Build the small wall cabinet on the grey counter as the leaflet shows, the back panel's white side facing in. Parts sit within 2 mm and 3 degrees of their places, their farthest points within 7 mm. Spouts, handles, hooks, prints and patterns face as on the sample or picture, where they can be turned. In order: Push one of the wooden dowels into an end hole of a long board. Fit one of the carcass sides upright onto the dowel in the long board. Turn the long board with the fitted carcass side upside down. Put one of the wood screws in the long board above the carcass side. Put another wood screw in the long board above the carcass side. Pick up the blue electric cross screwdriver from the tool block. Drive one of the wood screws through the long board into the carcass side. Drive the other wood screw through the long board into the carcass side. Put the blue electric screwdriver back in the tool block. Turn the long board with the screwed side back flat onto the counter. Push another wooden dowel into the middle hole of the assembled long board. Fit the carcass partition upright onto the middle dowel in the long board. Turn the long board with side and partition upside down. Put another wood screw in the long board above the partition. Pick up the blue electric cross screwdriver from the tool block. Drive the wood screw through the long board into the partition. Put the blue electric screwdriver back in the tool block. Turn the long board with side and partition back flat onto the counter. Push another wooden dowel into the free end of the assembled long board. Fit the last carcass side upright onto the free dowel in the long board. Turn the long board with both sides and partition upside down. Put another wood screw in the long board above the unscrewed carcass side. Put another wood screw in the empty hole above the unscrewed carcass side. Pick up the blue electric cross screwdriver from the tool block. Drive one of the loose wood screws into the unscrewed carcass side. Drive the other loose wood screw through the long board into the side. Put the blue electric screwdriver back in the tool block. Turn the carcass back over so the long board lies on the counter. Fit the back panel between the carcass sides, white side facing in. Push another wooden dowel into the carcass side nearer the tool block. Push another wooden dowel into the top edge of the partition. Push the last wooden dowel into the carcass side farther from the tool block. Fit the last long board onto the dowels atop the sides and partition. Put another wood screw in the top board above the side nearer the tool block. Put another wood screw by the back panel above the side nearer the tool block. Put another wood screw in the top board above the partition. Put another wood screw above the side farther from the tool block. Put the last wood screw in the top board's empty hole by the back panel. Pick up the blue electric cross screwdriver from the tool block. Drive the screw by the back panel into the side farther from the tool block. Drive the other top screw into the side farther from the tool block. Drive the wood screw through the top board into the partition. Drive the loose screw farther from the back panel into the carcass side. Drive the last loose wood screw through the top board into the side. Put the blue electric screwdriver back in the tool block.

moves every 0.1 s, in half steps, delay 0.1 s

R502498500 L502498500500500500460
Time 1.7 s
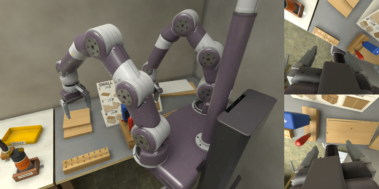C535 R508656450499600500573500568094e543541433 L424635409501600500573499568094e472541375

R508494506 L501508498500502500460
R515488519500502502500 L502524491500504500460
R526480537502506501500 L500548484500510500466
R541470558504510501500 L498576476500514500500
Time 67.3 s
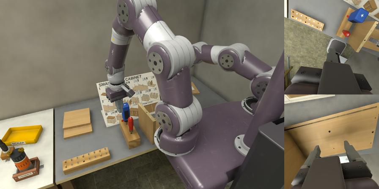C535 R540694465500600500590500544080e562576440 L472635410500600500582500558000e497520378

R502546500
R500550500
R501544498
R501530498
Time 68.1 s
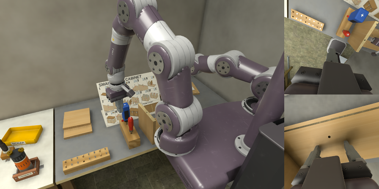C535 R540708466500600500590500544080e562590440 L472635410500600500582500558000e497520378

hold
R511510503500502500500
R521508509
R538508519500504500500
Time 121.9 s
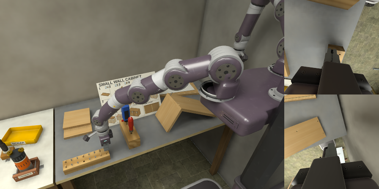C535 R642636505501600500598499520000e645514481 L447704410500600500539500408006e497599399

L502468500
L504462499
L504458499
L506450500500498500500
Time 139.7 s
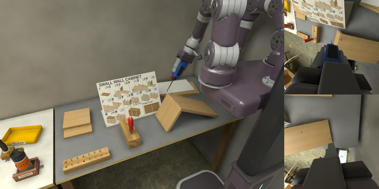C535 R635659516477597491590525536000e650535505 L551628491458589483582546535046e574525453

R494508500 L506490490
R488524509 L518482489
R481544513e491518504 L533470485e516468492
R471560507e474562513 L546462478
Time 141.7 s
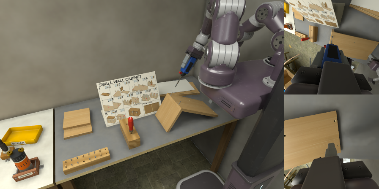C535 R618694503477597491590524536000e636570496 L566625498458589484582545534046e582524459

R498510500 L502502500
R495526505 L502506501
R492538508 L501506504
R490542511 L501506504
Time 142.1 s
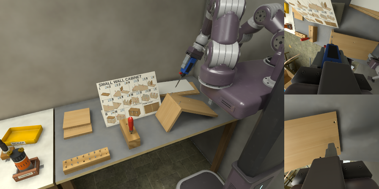C535 R617698504477597491590524536000e635573497 L566626499458589484582545534046e582525460

R493536506
R496526501
R500516498
R501510498
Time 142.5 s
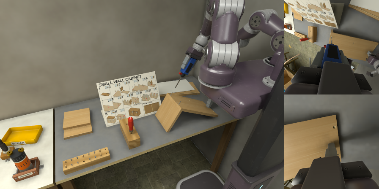C535 R616705505477597491590525536000e634581498 L566627499458589484582545534046e582526461

hold
hold
hold
hold
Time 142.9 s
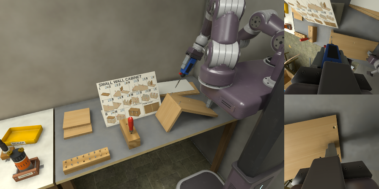C535 R615705505476597491590525536000e634582498 L566627499458589484582545534046e582526461

L497506497
L494516493
L492522492
L492524492
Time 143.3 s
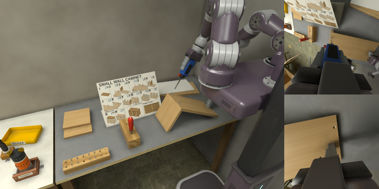C535 R615705505476597491590525536000e635582498 L565630498458589484582545534046e582527461

L492522492
L492520494
L492518494
L495514495
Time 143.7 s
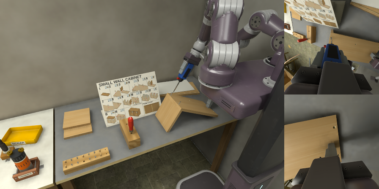C535 R615705505476597491590525536000e635582498 L563635497458589484582545535046e581530463

L495512495
L490516494
R501508498501500496500 L488518495
L489512497
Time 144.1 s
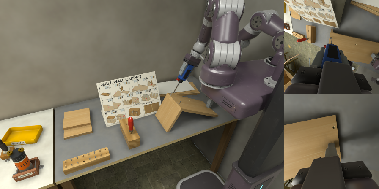C535 R616705505476597491590526536000e635582498 L562638496457589483582546535046e580531463

L498500499
L501498498
hold
L500498498
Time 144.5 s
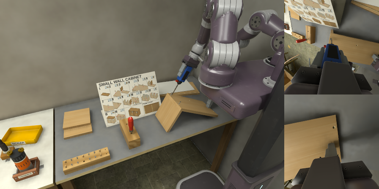C535 R616706505477597491590525536000e634582498 L561639496458589484582545535046e580533464

hold
L498500499
hold
hold
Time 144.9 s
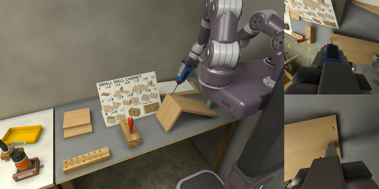C535 R616706505477597491590525536000e634582498 L561639496458589484582545535046e580533464

hold
L506484500
L513470503
L518460506
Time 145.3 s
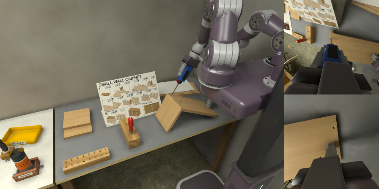C535 R616706505477597491590524536000e634582498 L562637497458589484582545535046e580532463

L518456508
L518462506
L513472503
L506484500
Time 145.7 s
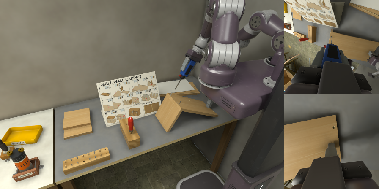C535 R616706505477597491590525536000e634582498 L566629498458589484582545534046e582527461

hold
Le500482515
Le500482515
hold
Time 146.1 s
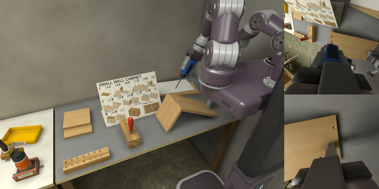C535 R616706505477597491590524536000e634582498 L566628498458589484582545534046e582526462

hold
L495504497
L489512497
L485518498
L483520498
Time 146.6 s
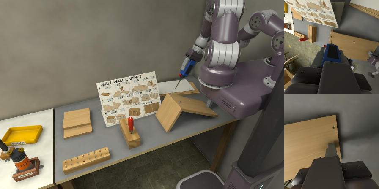C535 R616706505477597491590525536000e634582498 L565630498458589484582545535046e582526463

L485520498
L488518495
L491514496
L493510496
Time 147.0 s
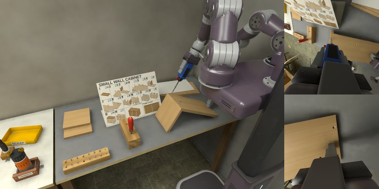C535 R616706505477597491590525536000e634582498 L562635498458589484582545535046e580529464

L493512496
L490516494
L488518493
hold
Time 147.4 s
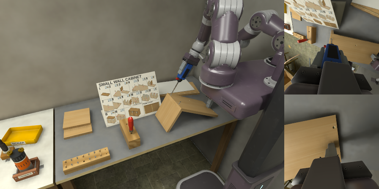C535 R616705505477597491590525536000e634582498 L562636498457589484582546535046e580530465

L490516492500502498500
hold
hold
L490516494
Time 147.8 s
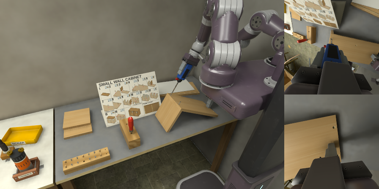C535 R616706505476597491590525536000e634582498 L561636498458589484582546535046e580530465

L490518494
hold
hold
L488518495
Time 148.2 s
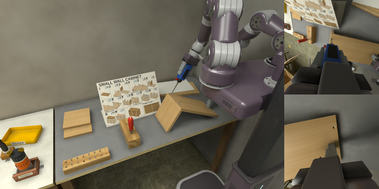C535 R616706505476597491590525536000e634582498 L561636498457589483582546535046e580531465

hold
L491516496
hold
hold
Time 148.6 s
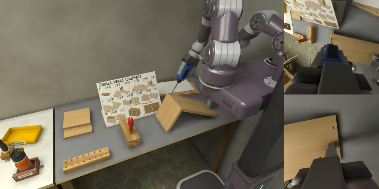C535 R616706505477597492590525536000e634582498 L561637497457589483582546535046e580531465

hold
L488518495
L488524495
L488524493
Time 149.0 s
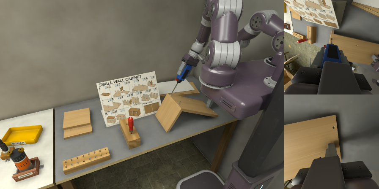C535 R616705505477597491590525536000e634582498 L561637497457589483582546535046e579531465

L486524493
R499506496
hold
L486524493
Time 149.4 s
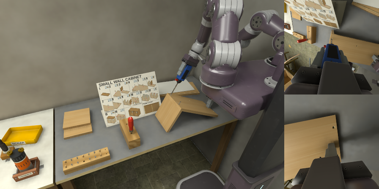C535 R616705505476597492590525536000e634582498 L561637497457589483581546535046e579532465

hold
hold
L486524493
hold
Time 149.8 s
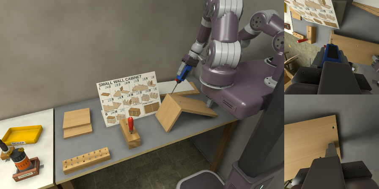C535 R616706505477597492590525536000e634582498 L561638497457589483581546535046e579532465

Le495506514
L486524493
hold
hold
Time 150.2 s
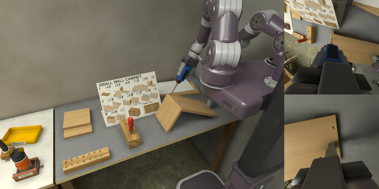C535 R616706505477597492590525536000e634582498 L560638497457589483581546535046e579532466

L486524493
hold
hold
L486524493
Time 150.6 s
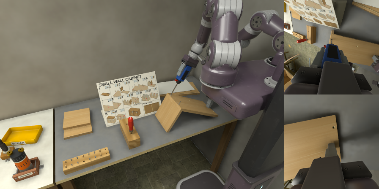C535 R616706505477597492590525536000e634582498 L560638497457589483581546535046e579532466

hold
hold
L486524493
hold
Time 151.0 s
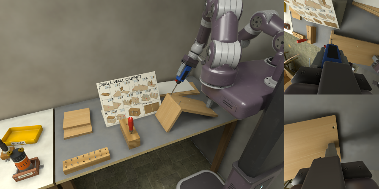C535 R616706505477597492590525536000e634582498 L560639497457589483581546535046e579532466

hold
L486524493
hold
hold
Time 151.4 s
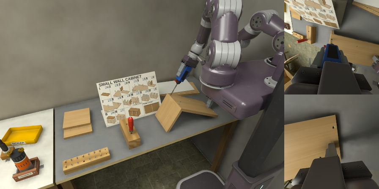C535 R616706505477597492590525536000e634582498 L560639497457589483581546536046e579532466

hold
hold
hold
L486522493
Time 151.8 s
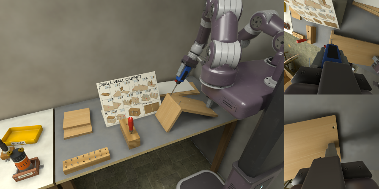C535 R616706505477597492590525536000e634582498 L560639497457589483581546536046e579532466

hold
L488524493
hold
hold
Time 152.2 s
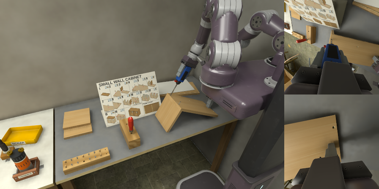C535 R616706505477597492590525536000e634582498 L560639497457589483581546536046e579532466

L486522493
hold
hold
hold
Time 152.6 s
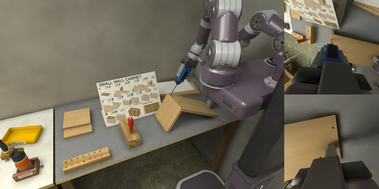C535 R616706505477597492590525536000e634582498 L560640497457589483581546536046e579533467

L488522495
L488522495
L488522493
L486522493
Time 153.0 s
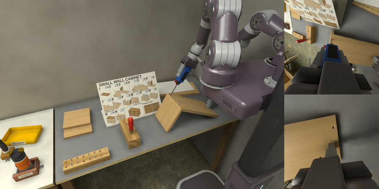C535 R616706505477597492590525536000e634582498 L560640497457589483581546536046e579533467

hold
hold
hold
L488524493
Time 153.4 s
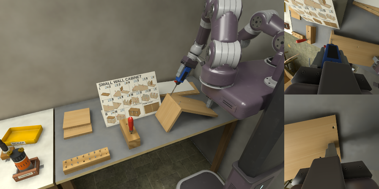C535 R616706505477597492590525536000e634582498 L559640497457589483581546536046e579533467

hold
hold
hold
L486522493
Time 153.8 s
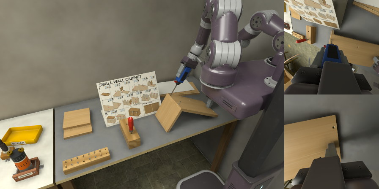C535 R616706505477597492590525536000e634582498 L559640497457589483581546536046e579533467

hold
hold
L488524495
hold
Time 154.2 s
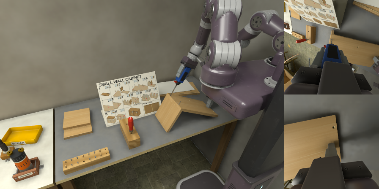C535 R616706505477597492590525536000e634582498 L559640497457589483581546536046e579533467

hold
L486522493
hold
hold
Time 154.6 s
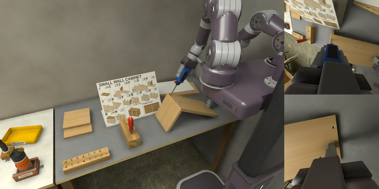C535 R616706505477597492590525536000e634582498 L559641497457589483581546536046e579533467

hold
hold
L488524495
hold
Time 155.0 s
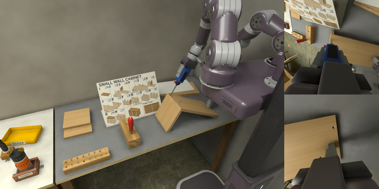C535 R616706505477597492590525536000e634582498 L559641497457589483581546537046e578533467

L486524493
L486524493
hold
hold
